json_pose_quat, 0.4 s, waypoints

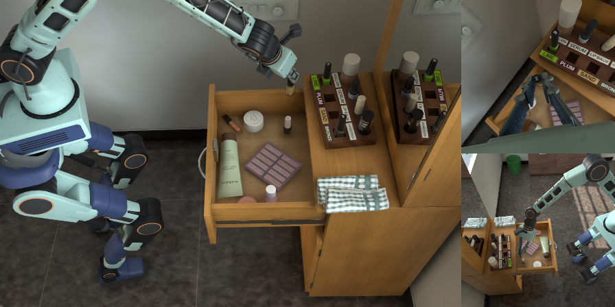R 651 -81 849, 43 28 -86, 54 -84 -1, 17. Base. Camera 281 -912 1817, 12 55 -83, 95 -30 -6
{"arm": {"position": [0.651, -0.081, 0.849], "rotation": [0.078, -0.926, -0.270, -0.253], "gripper": 0.017}, "base": [0.000, 0.000, 0.000]}

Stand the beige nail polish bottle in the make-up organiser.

{"arm": {"position": [0.688, -0.132, 0.877], "rotation": [0.016, -0.963, -0.062, -0.261], "gripper": 0.010}}
